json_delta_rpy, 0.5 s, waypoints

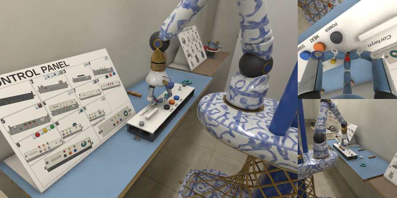R 377 186 54, 0 -1 -100, 86 50 0, 10, tips 0 -14 132, 11 7 132, -11 6 132. Base. Camera 72 783 433, 44 -76 -48, -86 -51 3

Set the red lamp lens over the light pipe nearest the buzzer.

{"arm": {"position": {"x": 0.4, "y": 2.9, "z": -4.9}, "rotation": {"roll": 0.4, "pitch": 0.1, "yaw": -0.5}, "grip": 0.00, "thumb": {"thumb_x": 0.0, "thumb_y": 3.4, "thumb_z": -1.7}, "index": {"index_x": -6.2, "index_y": -3.5, "index_z": -4.1}, "middle": {"middle_x": 6.3, "middle_y": -3.4, "middle_z": -4.2}}, "base": {"forward": 0.1, "left": 0.0, "turn_left": 0.0}}
